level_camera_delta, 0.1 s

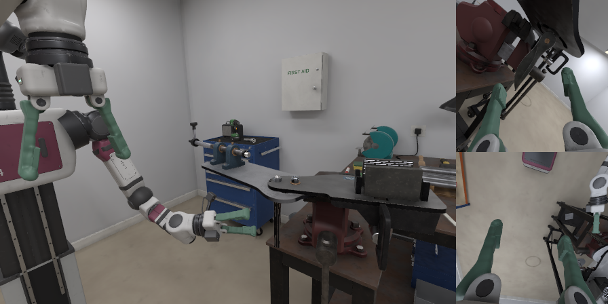R -209 67 308, 0 100 0, 65 0 76, 100. L 38 334 572, 98 -9 -20, -19 -80 -57, 100. Camera 1374, -1 22 98, 100 6 0

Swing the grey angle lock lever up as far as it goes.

R500500500 L534503495489494509500
